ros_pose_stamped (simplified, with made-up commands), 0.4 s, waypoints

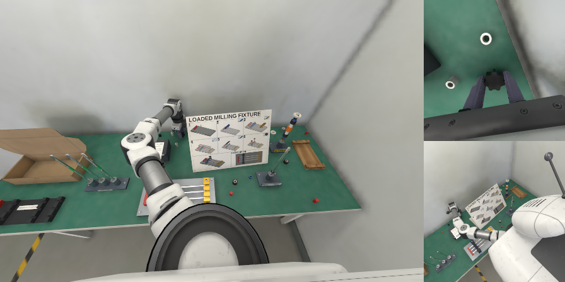R 877 159 26, 0 -1 -100, 97 -22 1, 34. Base. Head -3 50. Camera 247 -4 697, 64 -3 -77, -5 -100 0
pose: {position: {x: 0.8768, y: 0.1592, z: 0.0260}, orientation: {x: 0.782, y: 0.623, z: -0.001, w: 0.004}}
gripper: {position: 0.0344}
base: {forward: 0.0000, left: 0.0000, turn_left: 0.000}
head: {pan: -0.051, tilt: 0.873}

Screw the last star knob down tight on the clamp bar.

pose: {position: {x: 0.8756, y: 0.1602, z: 0.0599}, orientation: {x: 0.780, y: 0.626, z: 0.002, w: 0.007}}
gripper: {position: 0.0000}
base: {forward: -0.0001, left: 0.0000, turn_left: 0.000}
